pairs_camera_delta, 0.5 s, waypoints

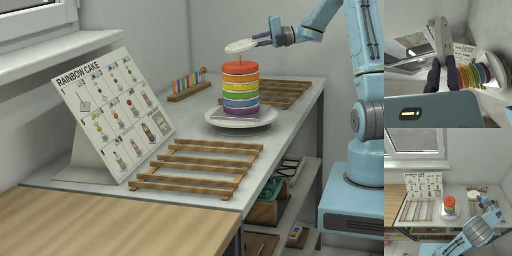R 218 -287 1946, -97 23 -5, 20 92 35, 14. Base. Camera 570, -5 -95 -31

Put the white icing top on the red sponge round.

position x=-23 y=+8 z=-124 rotation rx=-3.0 ry=-15.5 rz=-2.0 grip=-1 | base forward=+0 left=+0 turn_left=+0.0
